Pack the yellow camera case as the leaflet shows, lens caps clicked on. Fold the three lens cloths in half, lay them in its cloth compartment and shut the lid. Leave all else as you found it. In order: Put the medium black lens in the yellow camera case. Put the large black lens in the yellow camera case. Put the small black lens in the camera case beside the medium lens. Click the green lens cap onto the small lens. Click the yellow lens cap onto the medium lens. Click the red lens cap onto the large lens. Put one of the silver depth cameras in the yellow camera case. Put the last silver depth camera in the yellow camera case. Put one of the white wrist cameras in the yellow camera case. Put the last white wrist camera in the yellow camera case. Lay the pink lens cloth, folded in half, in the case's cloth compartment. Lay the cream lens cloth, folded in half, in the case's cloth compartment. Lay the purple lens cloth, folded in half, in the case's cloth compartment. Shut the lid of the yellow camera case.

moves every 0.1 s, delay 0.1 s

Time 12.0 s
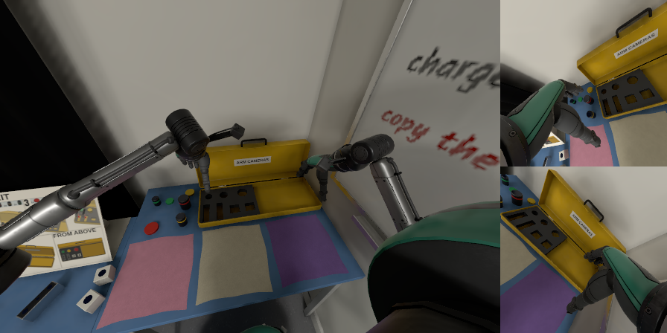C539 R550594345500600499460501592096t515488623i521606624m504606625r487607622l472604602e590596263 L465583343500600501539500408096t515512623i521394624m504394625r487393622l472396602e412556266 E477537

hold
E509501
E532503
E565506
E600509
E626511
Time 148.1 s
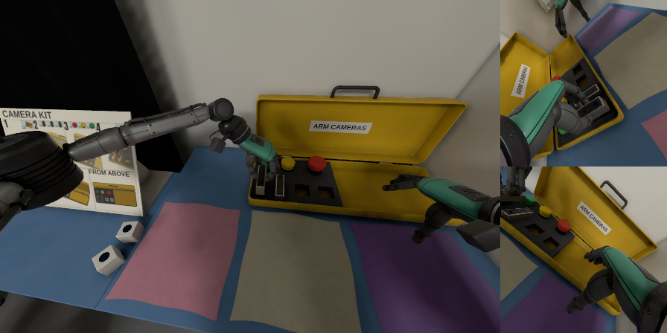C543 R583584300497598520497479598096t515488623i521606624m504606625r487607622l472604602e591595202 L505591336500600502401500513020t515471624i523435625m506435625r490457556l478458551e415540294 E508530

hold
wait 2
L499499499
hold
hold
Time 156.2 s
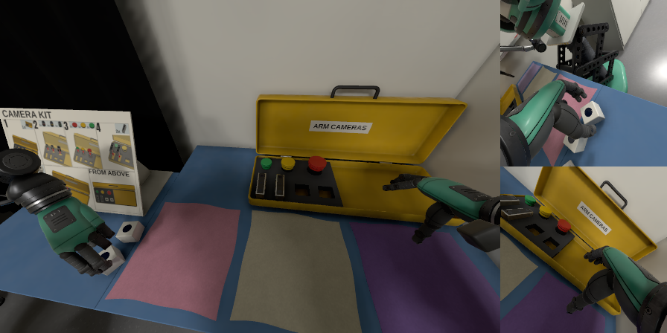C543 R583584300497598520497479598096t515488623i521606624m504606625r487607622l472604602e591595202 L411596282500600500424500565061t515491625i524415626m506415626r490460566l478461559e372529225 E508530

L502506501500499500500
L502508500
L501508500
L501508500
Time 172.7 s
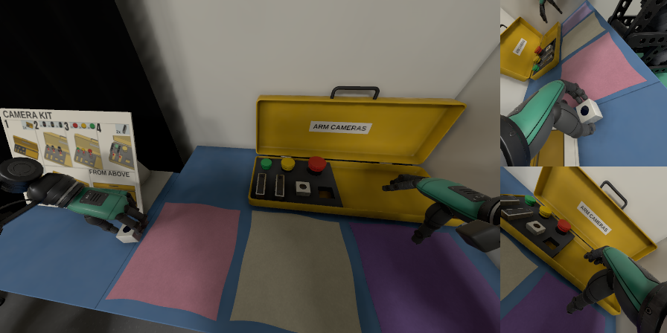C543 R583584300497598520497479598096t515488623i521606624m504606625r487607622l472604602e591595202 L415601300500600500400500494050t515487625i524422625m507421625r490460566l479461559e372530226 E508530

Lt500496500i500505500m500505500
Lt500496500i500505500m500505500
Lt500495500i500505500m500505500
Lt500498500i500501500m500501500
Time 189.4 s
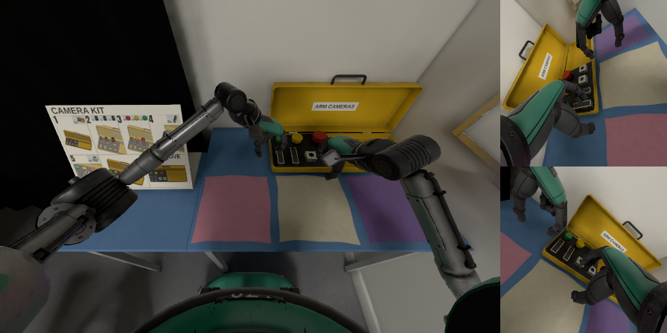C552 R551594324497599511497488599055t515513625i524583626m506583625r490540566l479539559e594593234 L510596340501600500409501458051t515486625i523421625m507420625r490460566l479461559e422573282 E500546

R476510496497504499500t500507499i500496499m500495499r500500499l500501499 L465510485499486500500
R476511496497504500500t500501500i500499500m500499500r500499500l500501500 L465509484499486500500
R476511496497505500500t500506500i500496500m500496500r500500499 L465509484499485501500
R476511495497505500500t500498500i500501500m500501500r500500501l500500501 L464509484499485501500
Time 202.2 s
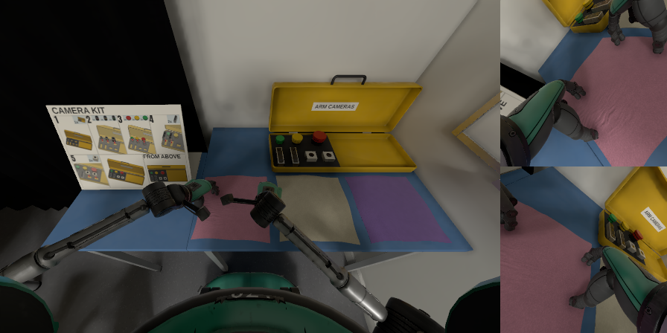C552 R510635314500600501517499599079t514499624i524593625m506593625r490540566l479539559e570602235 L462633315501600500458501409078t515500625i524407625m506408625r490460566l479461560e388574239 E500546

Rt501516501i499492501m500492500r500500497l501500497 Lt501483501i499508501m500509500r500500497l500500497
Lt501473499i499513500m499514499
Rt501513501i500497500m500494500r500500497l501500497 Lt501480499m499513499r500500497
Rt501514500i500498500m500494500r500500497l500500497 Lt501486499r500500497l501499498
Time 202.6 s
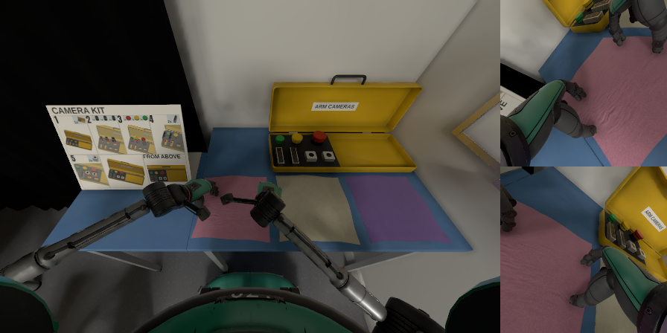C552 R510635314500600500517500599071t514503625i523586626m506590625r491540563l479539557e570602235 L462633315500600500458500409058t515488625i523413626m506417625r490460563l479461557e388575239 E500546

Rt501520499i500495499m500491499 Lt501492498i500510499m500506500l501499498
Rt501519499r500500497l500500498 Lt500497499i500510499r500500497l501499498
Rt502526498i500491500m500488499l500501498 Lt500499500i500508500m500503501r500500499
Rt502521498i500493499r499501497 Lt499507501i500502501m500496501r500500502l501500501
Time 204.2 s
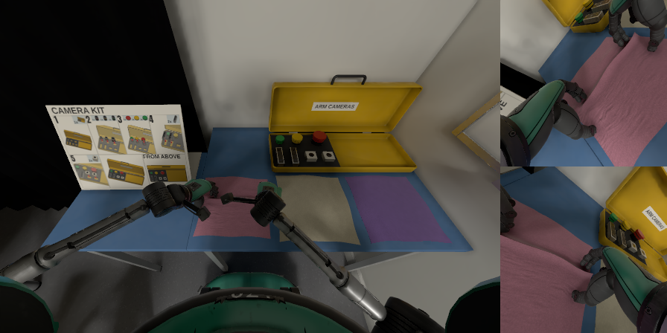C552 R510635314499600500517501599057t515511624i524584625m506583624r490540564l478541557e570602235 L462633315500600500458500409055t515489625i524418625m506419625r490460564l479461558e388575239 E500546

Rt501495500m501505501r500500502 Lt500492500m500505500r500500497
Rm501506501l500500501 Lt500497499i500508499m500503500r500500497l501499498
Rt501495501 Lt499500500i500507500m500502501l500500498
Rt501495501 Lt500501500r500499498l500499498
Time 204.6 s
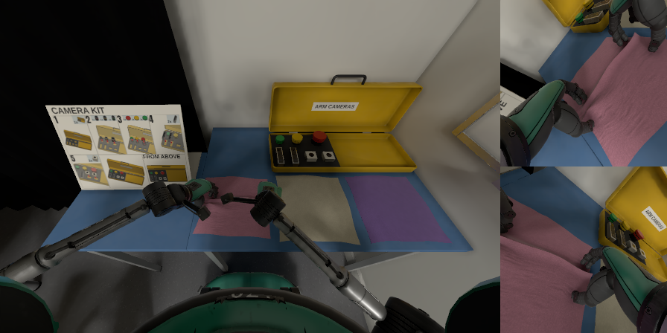C552 R510635314500600500517500599059t515510624i524585625m507584625r490540566l478541558e570602235 L462633315500600500458500409043t515481624i524420625m506424624r490460561l479460555e388575239 E500546

Rt501497501i500498500m500503501l501499501
Rt501499501 Lt500503500i500504500m500498500r500499501l500500501
Rt501507500i500496501m500497500r500500499 Lt500506500i499500500m500495500r499499503
Rt501513499i500494500m499493499r500500497l500500498 Lt500508500i500497500m500492500r500500504
Rt501518498i499492500m499491499l501500497 Li500497500r500500503l500500502
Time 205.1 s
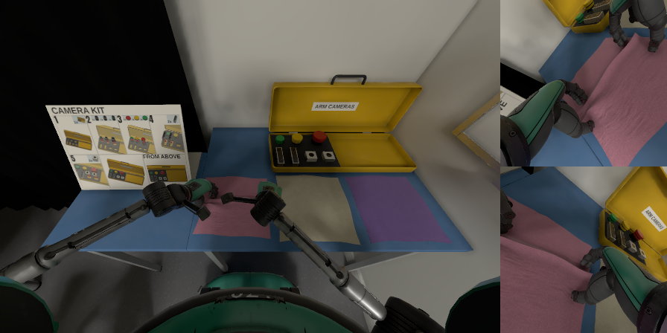C552 R510634314499600500517500599059t515511625i524583625m507586625r490540566l479540559e570602235 L462633315500600501458501409046t515483624i524420626m506424625r490459561l479460555e388575239 E500546

Rt501516498m500492499r500500497 Lm500494501r500500502
Rt501512499i500496500m500495500r500500497l501501498 Li500498500r500500502l500500502
Rt501510499r500500497l500500498 Lm500496501l500500502
Rt501508499l500500498 Lt500499500i500502500m500499501r500501502l500501503
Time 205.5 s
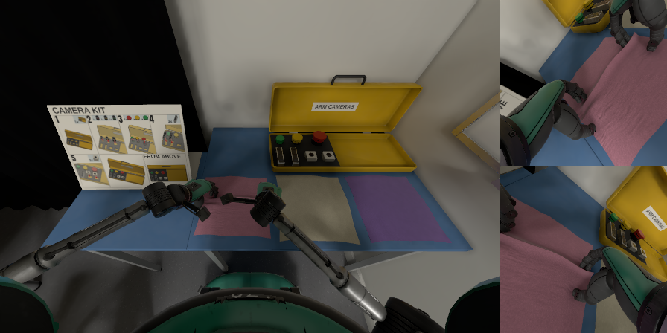C552 R510635314499600499517501599046t514515624i523576625m506577624r490540563l479540556e570602235 L462633315500600501458501409056t515489624i524417625m506419625r490459564l478460557e388575239 E500546

Rt501506499i500501500m500501500r500501500l501500500 Lt500494500m500501500r500501500l501500501
Rt501502500i500504500m500503501r500500502l501499502 Lt500490500i500504500m500503500r500500498l501500499
Rt501499500i500506500m500505501l500499504 Lt500487499i500506500m500505500r500500497l501500497
Rr500500502 Lt500492499i500505500m500504500r500500497l501500497
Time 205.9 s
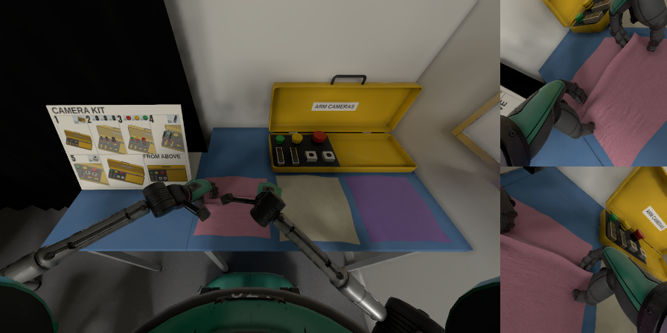C552 R510635314499600499517501599048t514514624i523576625m506577625r490540562l479539556e570602235 L462633315500600501458501409050t515484624i524418625m506420625r490460565l479461558e388575239 E500546

Ri501505501m500505501r500500502l500500503 Lt500496500r500500497
Rt501502501i501501501m500503501r500500502 Li500504500l500500498
Rm500502501r500500502 Lt500502501r500500499l500500499
Rt501508500i500498500m500498500 Lt500505500i500502500m500499500r500500502l500500502
Rt501512499i499495499m500495499r500501498l500500497 Lt500508500r500500504l500500502
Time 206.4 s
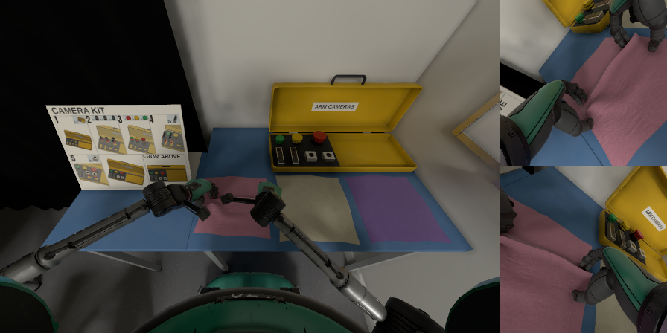C552 R510634314499600500517500599052t515512625i524580626m506578625r490540565l479539559e570602235 L462633315500600501458501409041t515477624i524419625m506423625r490460561l479461555e388575239 E500546

Rt501514498i499494499m500494499r500500497
Rl501500497 Lt500506501m500498501l500500502
Rt501514499i500497500m500496500r500500497l501501498 Lt500501501i500503500m500501501r500500501l500500502
Ri500497500l501501498 Lt500496500i500502500m500501500
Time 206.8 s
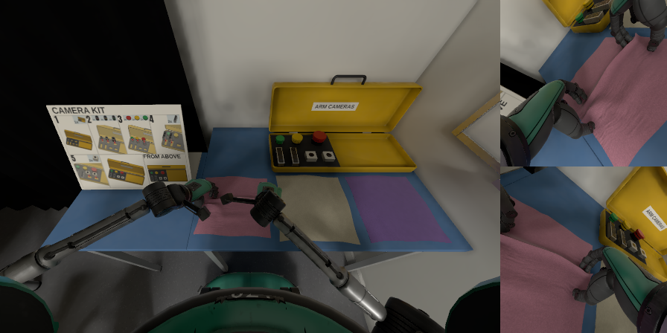C552 R510635314499600499517501599043t514516624i523575625m506573624r491540563l479539556e570602235 L462633315500600501458501409049t515485624i524419625m506422625r491460565l479461558e388575239 E500546

Rt501510499i500498500r500500497l500500498 Lt501487498i499506499m500505499r500500499l500500499
Rt501509499r499500497l500500498 Lt501479496i499509499m500509498r500500497l500500497
Rt501508499 Lt502477495i499512499m500511498l501500497
Rt501507500m500501501r499500500l500501500 Lt501481495i499515499m500510498r500500497
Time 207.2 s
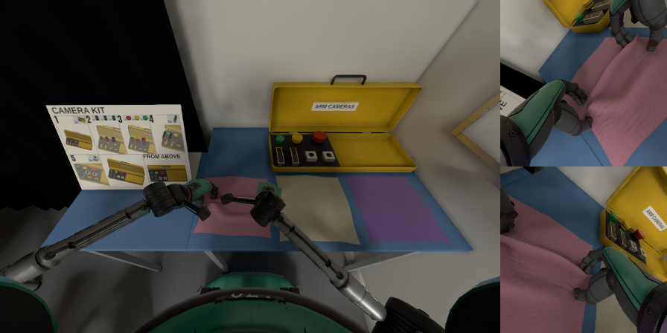C552 R510635314499600499517501599041t514516624i523573625m506571624r490540559l479540554e570602235 L462633315500600501458501409030t516470622i524421625m506429624r491460564l479461557e388575239 E500546

Rt501505500i500501500m500503501r500500502l500499504 Lt500493499i499513499r500500497l501499498
Rt501504500m500504501r500501505l500499503 Lt499502501i500509499m500503500l500499498
Lt499507503m500500501r499500497l500500498
Rt501505500m500504501r500500504l500500502 Lt499507503i500504500m500499502r499500497l500500498
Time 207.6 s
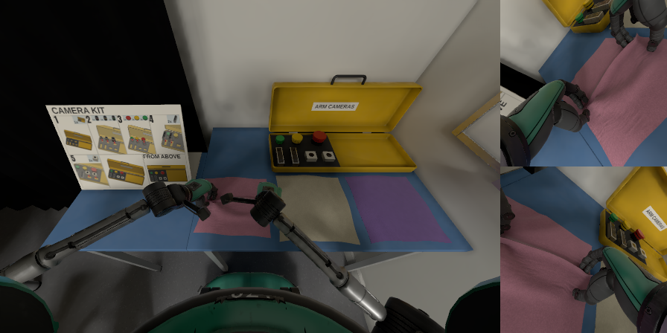C552 R510634314499600499517501599043t514515624i523574625m506572625r490540562l478539556e570602235 L462633315500600501458501409013t516460620i523428625m506436623r491460561l479460554e388575239 E500546

Rt501506500r500500502 Lt499506503r500499498l500499498
Rt501507500m501504501r500500502 Lt500505502m500499501l500499499
Rt501508500m501504501l501500502 Lr500498501l500500501
Rt502508500m501505501r500500501 Lr500499502l500501502
Rt501507499i500499500m500499500 Lt500502501i500504500r499500503l500501503
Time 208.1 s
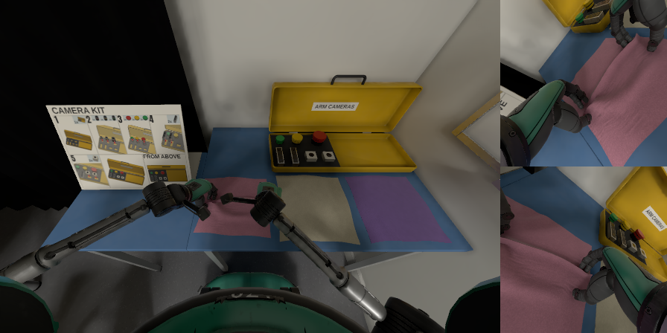C552 R510634314499600499517501599043t514515625i523574625m507573625r490541565l478539558e570602235 L462633315500600501458501409021t515468624i524428625m506435624r490459558l479459553e388575239 E500546

Rt501512498i500496500m499495499r500500498l500500499 Lr500501503
R501505503t502521496i500492499m499490498r500500497l500500497 Li500503500r500501503l501500502
R502505504t503531492i499488497m499486496l501500497 L500505499i500504500m500500501l501500502
R502505505t503532492i499489497m500489496r500500497l501501497 Lr500500502
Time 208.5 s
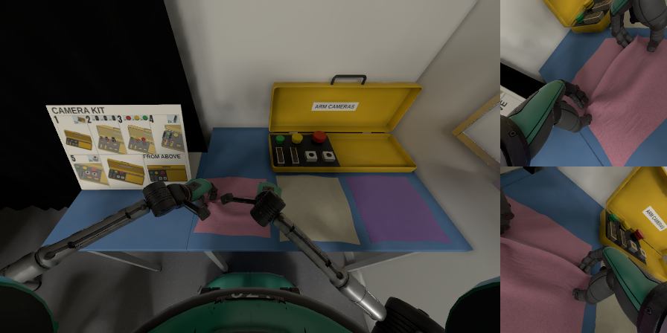C552 R510635314499600499517501599039t514516624i523570625m506570624r490541564l479539558e570602235 L462633315500600501458501409022t515468624i524428626m506435624r490459562l478460556e388575239 E500546

R502504505t503525493i499490498m500491498r500500497 L500505500
R501503503i499492499m500493499l500500498 Lm500501500l500500501
R501502503t501508498i499492499m500493499r500500497l500500498 L500505499t500497499i500504499m500502499
R501503503t501510497i499491498m500492498l500500498 L500505500t501488496i499508498m500506498r500500499
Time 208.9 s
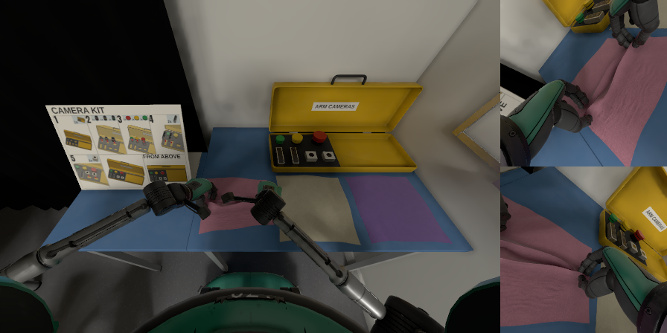C552 R510635315500600500517500599001t516543619i522560623m506559622r490540561l479540555e570602236 L462633316500600500458500409022t515470625i524430626m506435625r490459564l479460558e388575239 E500546

R501503504t502511496i499490497m500492497r500501497l500501498 L501505501t502478492i499513496m500510496r500500497l500500498
R501504503t502512495i499489497m499492497l500501498 L501504501t502475490i498516496m500512495
R500504502t502513495m499492497r500501498 L500504501r500500497l501500498
R500504502l500501499 L500503501t501491497i499509498r500500497l501499498
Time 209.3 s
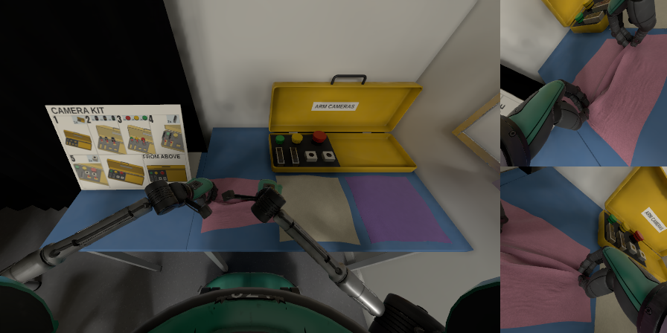C552 R511635317500600501517499599000t516544619i523559624m506556622r490541558l479540552e570602236 L463634316500600500458500409000t517451618i523439623m506444622r490459562l479460556e389576240 E500546

R500504502t502514495i499489496m500491497r500501499l500501499 L500502502i499508498m499504499l501499498
R500504503i499488496 L500502502t501492497m499504500r500499497l500500498
R500504503t502515494r499501499 L500503503t501491496i499509497m500505499l500500498
R500505503i498488496m500490497r499501499 L501503503t501490495i499509497r500499498l500500498
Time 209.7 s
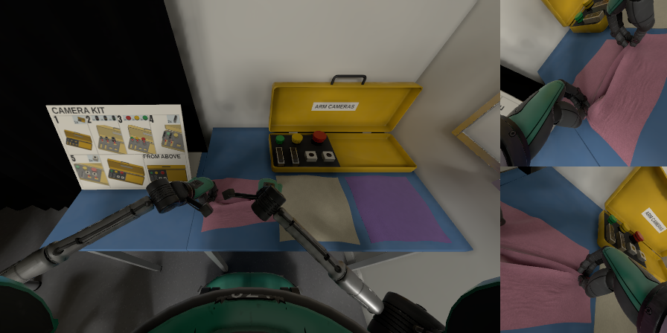C552 R511635318500600500517500599000t516543620i523559624m506556623r490542557l478542551e570602237 L463634317500600500458500409000t517449618i523442624m505448621r490459559l479460554e389576241 E500546

R500505503i498488496m499489496 L501503503t501489495i499509497m500505498r499499498
Rt502516493 Ll500499499
Rt502517493i498488495m499489495 Li498509497r499499499l500499499
Ri498488495m500489495 Lt502487494m500504499r500499499
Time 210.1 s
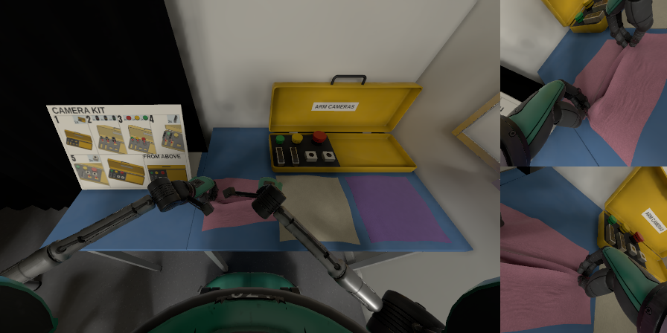C552 R511635319500600500517500599000t516543621i523557625m505556624r490543556l478542551e570602238 L464634318500600500458500409000t516450619i523444623m506451620r490458557l479459552e390577241 E500546

Li498509497
L500503502i499510497
Ri498487495
Rt502518492 Lt502486493m499504498
R500505501 Li498510496
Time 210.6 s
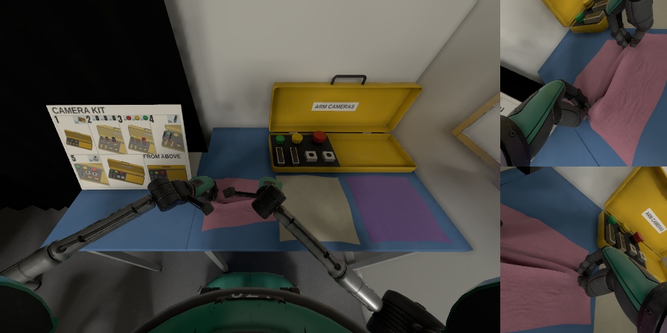C552 R511635319500600500517500599000t516542621i524557625m506556624r490543556l478542551e570602238 L464633318500600500458500409000t517450620i524445624m506453621r490457556l478459551e390577242 E500546

R500504501m499488495 L500502501t501485493
R500500501 L500499501
R500497501 L500496501
R499494500t502519492 L500493501m500503499
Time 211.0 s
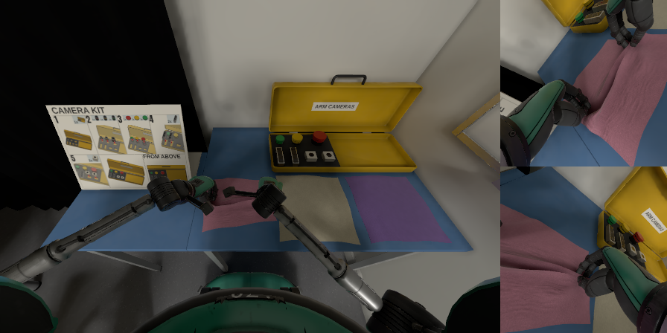C552 R511634319500600500517500599000t516542621i524557625m505554624r490543556l478542551e570602237 L464633318500600499458499409000t516448619i524444625m505454620r490457556l478459551e390577241 E500546

R500490500i497487495m500489494 L500490500t502487493i497512495
R501483501t503520492 L501484501t498508505i500503501m501496505r500502510l501502508
R501479502 L502479502m501497505
R502477503t503520491i496487495m499488494 L502477503t498508504i500505500m501496504
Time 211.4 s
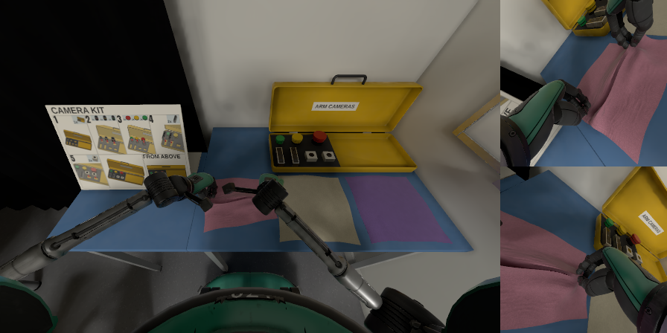C552 R512629319500600500517500599000t515543622i525556625m506554625r490543556l478542551e569602238 L464628318499600500458499409000t517450621i524443626m505453622r490459560l479460555e389576242 E500546

R502477503t503520491e499498511 L502477504t499502500i498506498m501498501
R502478503m499487493 L502478503t498501500r500500499l500500499
R501487501i497486494 L501487502r500500497l500500498
Rt504521490 Lm500498501l500500497
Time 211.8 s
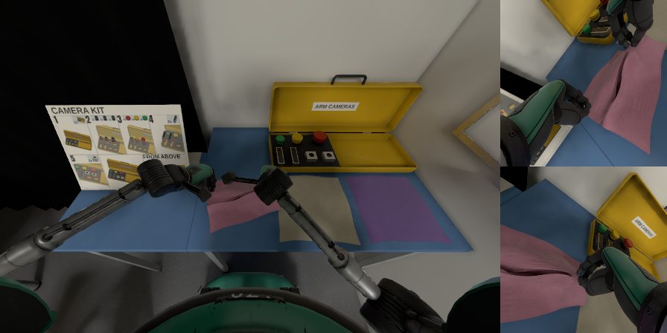C552 R512620320500600500517500599000t515543622i523556625m505554625r490543556l478542551e568601242 L465619319499600500459499409000t517452622i524444626m506453623r490459565l479461559e389574244 E500546

R500500500 Lr500500497
R500500500 L500500500t498502500i500505498r500499498l500499498
Li500504499r500499498
Lm499497502
hold
Li499503499
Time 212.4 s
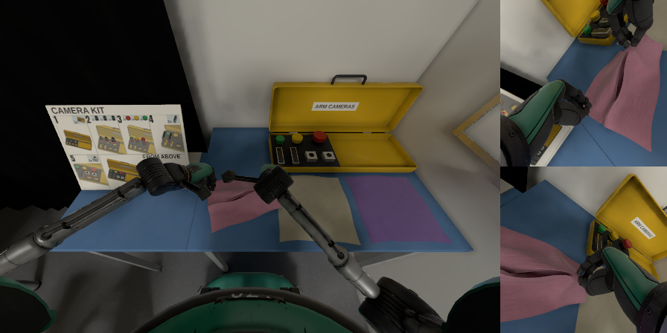C552 R512619320500600500517500599000t514543622i523556625m505554625r490543556l478542551e568601242 L465618320499600499458499409000t517452622i525444626m506453623r490459561l478460555e389574245 E500546

Lt498511503i501493502m500493503r500501502
Lt499524505i500474503m500479506r500505515l502504508
Lt497547504i499461501m500459506r498487548l502501531
Lt499548500i496461497m499452501r495451559l498476550
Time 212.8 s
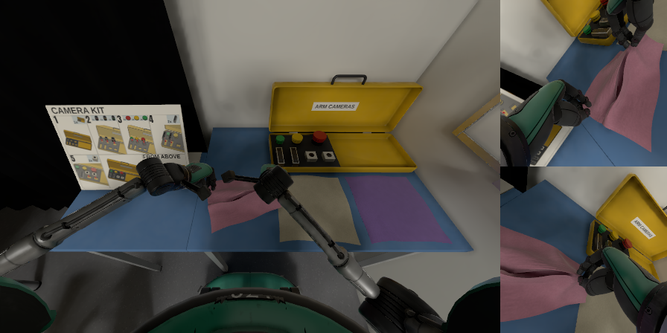C552 R512619320500600500517500599000t514543622i523556625m505554625r490543556l478542551e568601242 L465618320499600499458499409005t516461625i526436628m505446627r490461564l479461557e389574245 E500546

Lt501534497i497478496r497431543l490441541
Lt501521496i497486496m499482497l491442520
Lm499490497l496458497
Lt499505499m500494498r501492498l500483494
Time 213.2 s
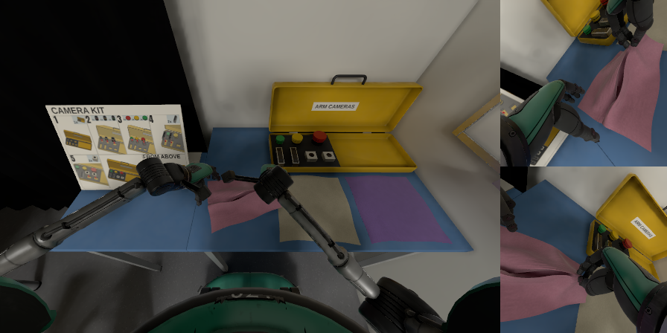C552 R512619320500600500517500599000t514543622i523556625m505554625r490543556l478542551e568601242 L465619320499600499458499409096t516509624i522397625m504399628r487398623l471408608e389574245 E500546

Lm500496498l501492496
hold
hold
L501503499t500495502i500507502m500504500r500504500l500504502
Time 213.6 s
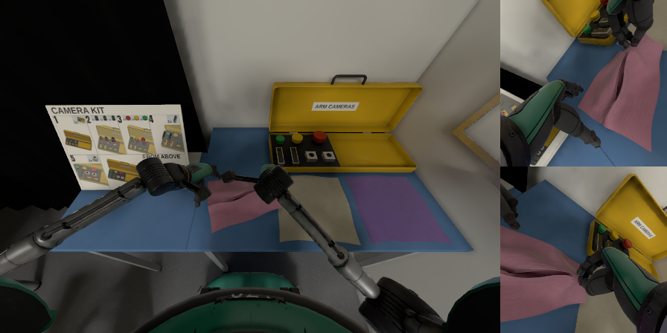C552 R512619320500600500517500599000t514543622i523556625m505554625r490543556l478542551e568601242 L465618320499600499458499409096t515513623i521394624m504394626r488393622l472397603e389574245 E500546

L502506497500499500500t500489502i500512501m500510500r500510500l500508504
L503507497t500487501i500515501m500512500r500512500l500510505
L503507497500499500500t500488500i500510500m500512500r500512500l500510504
L503508497t500491500i500510500m500512500r500512500l500512502
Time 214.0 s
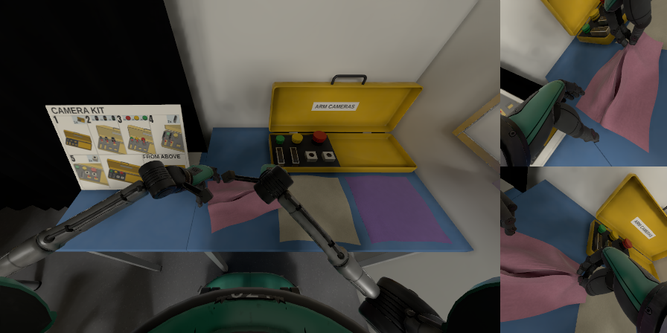C552 R512619320500600500517500599000t514543622i523556625m505554625r490543556l478542551e568601242 L465620319499600499459499409083t515502625i521406626m504402625r488402622l472405607e389575244 E500546

L503508497500498500500t500489500i500511500m500512500r500512500l500511501
L503507497t500489500i500510500m500512500r500512500l500504500
L503507497500499500500t500493500i499500500m500501500r500504500
L503508497501499500500t500501500i500501500m500501500r500501500l500501500
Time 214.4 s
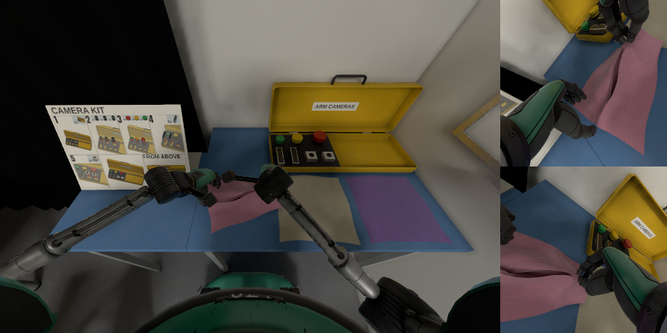C552 R512619320500600500517500599000t514543622i523556625m505554625r490543556l478542551e568601242 L467624318500600499461499408057t515490625i521419626m504417625r488417622l472418609e390577243 E500546

L503508497t500498500i500502500m500503500r500502500
L502508497500499500500t501493499i500506499m500504499
L502507497500498500500t501481497i500510499m500506499
L502505498500496500500t500499500i500501500m500501500
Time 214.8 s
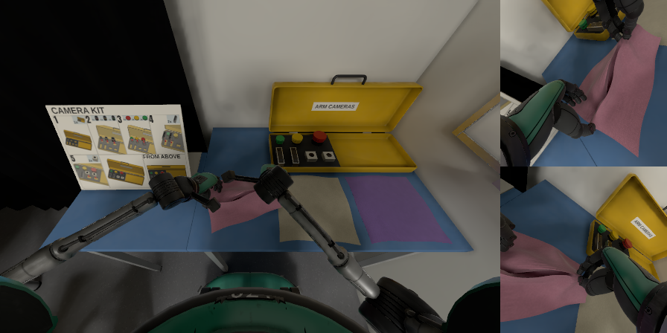C552 R512619320500600500517500599000t514543622i523556625m505554625r490543556l478542551e568601242 L468627316500600500462500407050t515486625i521421626m504420625r488420622l472419609e392578242 E500546

L502504499500493500500i500497500
L502503499500492500500
L502503499500491500500
L502503499500491500500
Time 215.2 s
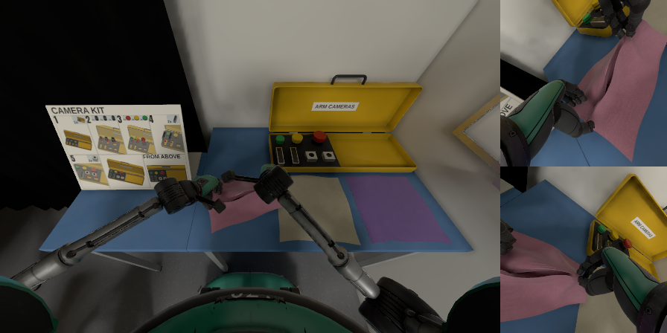C552 R512619320500600500517500599000t514543622i523556625m505554625r490543556l478542551e568601242 L469629316500600500472500404047t515484625i521422625m504421625r488421622l472419609e395582241 E500546

L501503499500492500500
L502503499500492500500
L502503499500492500500
hold
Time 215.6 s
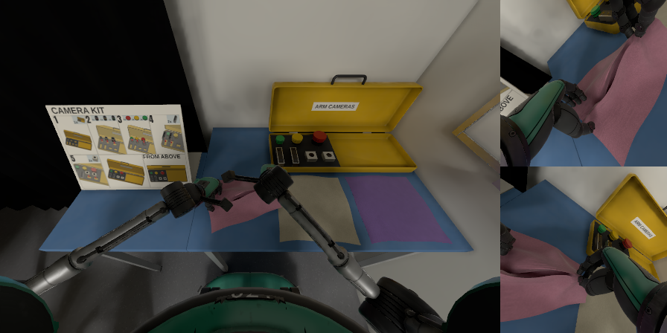C552 R512619320500600500517500599000t514543622i523556625m505554625r490543556l478542551e568601242 L469630316500600500482500402048t515484625i521421625m504421625r488421622l472419609e397584240 E500546

hold
hold
L501500499t500495500i500505500m500505500r500505500l500505500
L502501499i500510500l500509500
L503501499t500495500i500505500m500505500r500505500l500504500
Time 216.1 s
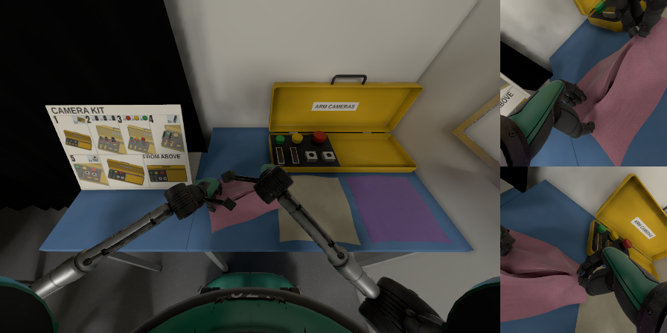C552 R512619320500600500517500599000t514543622i523556625m505554625r490543556l478542551e568601242 L470631315500600500486500401047t515484625i521422625m504422625r488422622l472420609e398586239 E500546

L503501499t500495500i500504500m500505500r500505500l500504500
L503500499t500495500i500502500m500505500r500505500l500502500
L503501499t500494499i500504500m500501500r500506500l500506500
L502502500t500499500i500501500m500502500r500502500l500501500
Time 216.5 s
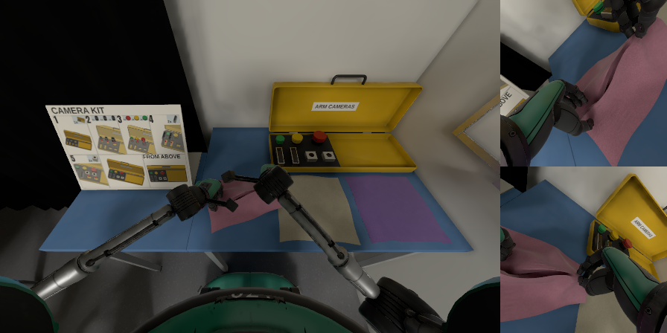C552 R512619320500600500517500599000t514543622i523556625m505554625r490543556l478542551e568601242 L471632315500600500486500401033t515477625i521429625m504429625r488429622l472427609e399586239 E500546

L500503500t500493499i500503500m500502500r500504500l500505500
L500504500t500501500i500499500m500501500r500499500l500499500
L500504500
L500504500i500499500
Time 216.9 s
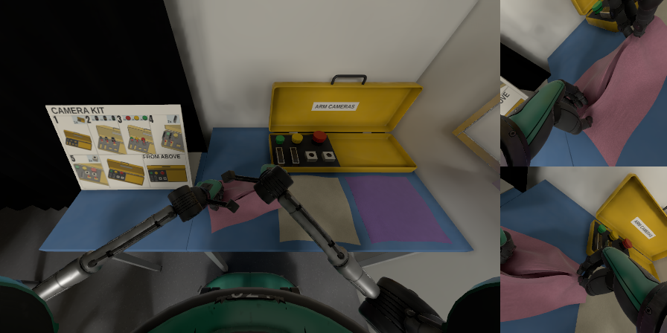C552 R512619320500600500517500599000t514543622i523556625m505554625r490543556l478542551e568601242 L471633315500600500486500401026t515472624i521432625m504431625r488433622l472431610e400587239 E500546

L500504500
hold
hold
Li500498501
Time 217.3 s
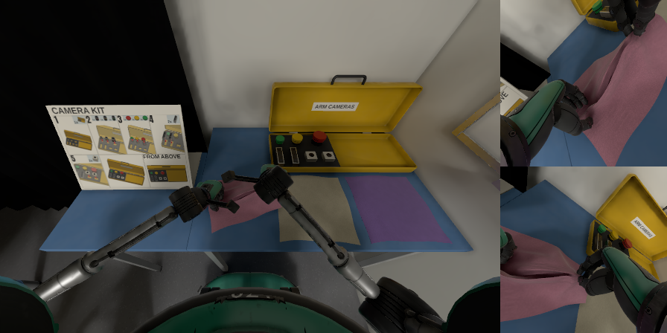C552 R512620320500600500517500599000t514543622i523556625m505554625r490543556l478542551e568601243 L471633315501600500486501401028t515475624i521432625m504432625r488431622l472429609e400587239 E500546

Lt500498501i500500501m500501501r500503500l500503500
Lt500496501i500503501m500504501r500505500l500505500
L499504499t500495500i500504500r500505500l500505500
Lt500493500i500506500m500505500r500505500l501506500
Lt500492499i500507499m500501499r500505500l501506500
Li500506500r500505500l500506500
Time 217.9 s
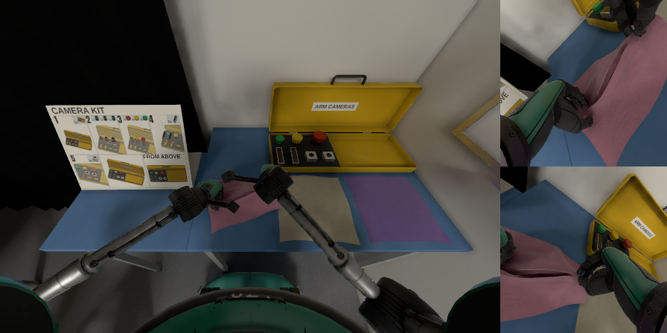C552 R512620320500600500517500599000t514543622i523556625m505554625r490543556l478542551e568601243 L471633316501600501486501401023t515473625i521435626m504434626r488436622l472434610e400587239 E500546

Lt500497499i500506500r500505500l500506500
Li500505500r500505500l500506500
Li500506500r500505500l500506500
Lt501495499i500503499r500501500l500499500
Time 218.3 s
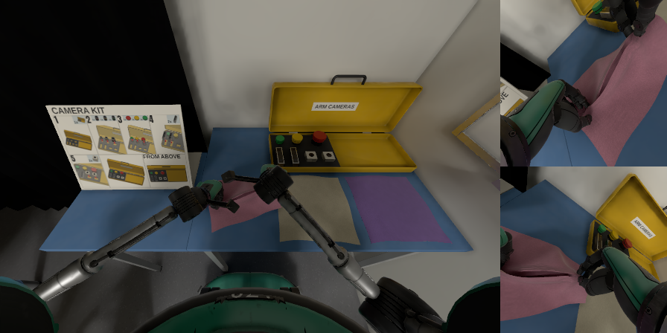C552 R512620320500600500517500599000t514543622i523556625m505554625r490543556l478542551e568601243 L471633315501600501486501401016t515469624i521441626m504434625r488442622l472442610e400587239 E500546

L499505498499500501500t501488497i500505497m500502499
Lt502483495i499509496m500505499r500499500l500497500
Lt501486495
hold
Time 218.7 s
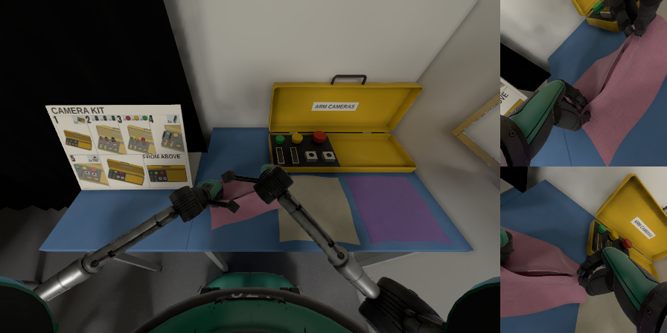C552 R512620320500600500517500599000t514543622i523556625m505554625r490543556l478542551e568601243 L471633316500600501486501401004t516459622i521444625m504436624r488444622l472442610e400587239 E500546

Lt501492497i500509497r500501500l500501500
hold
Lm500501500
Lr500501500
Ll500501500
R500499500 L500502498499501501500t501492497i499510497
